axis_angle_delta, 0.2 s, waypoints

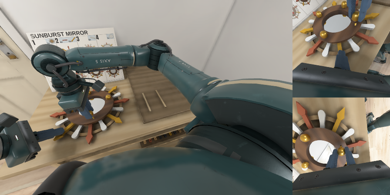R 407 -7 873, -1 0 -100, -91 41 1, 24. L 422 113 836, 31 -65 -70, -94 -13 -30, 0. Base. Head -37 46. Camera 93 -49 1187, 56 -42 -72, -61 -80 0

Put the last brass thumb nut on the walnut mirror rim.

right position: 0.0 -0.2 -0.7; rotation: -0.34 -0.70 -0.63 0.5; gripper: 0.0
left position: 0.0 0.0 -0.3; rotation: 0.66 0.53 -0.53 1.3; gripper: 0.0
base: 0.0 0.0 0.0
